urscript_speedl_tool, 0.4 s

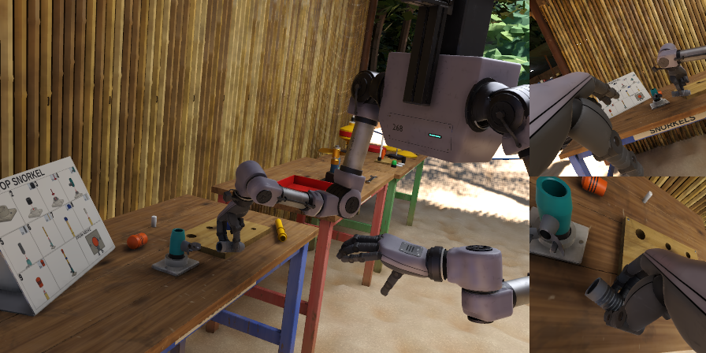R -43 523 1356, 19 96 -20, -62 28 73, 26, tips 15 25 124, 22 66 125, 5 66 125, -12 42 57, -28 40 52. L 252 385 939, -50 75 44, 75 62 -21, 96, tips 15 12 123, 26 -105 124, 5 -106 125, -16 -106 122, -40 -102 103. Base. Camera 587, 2 22 97, 99 -11 0

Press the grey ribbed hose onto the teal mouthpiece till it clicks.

speedl(in_tool([0.064, -0.010, -0.077, 0.33, 0.44, -0.42]), a=5) # right
rq_move(225) # right
set_thumb([0.000, 0.000, 0.000]) # right
set_index([0.000, 0.000, 0.000]) # right
set_middle([0.000, 0.000, 0.000]) # right
set_ring([-0.001, 0.004, -0.004]) # right
set_little([-0.001, 0.004, -0.004]) # right
speedl(in_tool([0.000, 0.000, 0.000, 0.00, 0.00, 0.00]), a=5) # left
rq_move(0) # left
set_thumb([0.000, 0.000, 0.000]) # left
set_index([0.000, 0.000, 0.000]) # left
set_middle([0.000, 0.000, 0.000]) # left
set_ring([0.000, 0.000, 0.000]) # left
set_little([0.000, 0.000, 0.000]) # left
set_base([0.000, 0.000, 0.000])
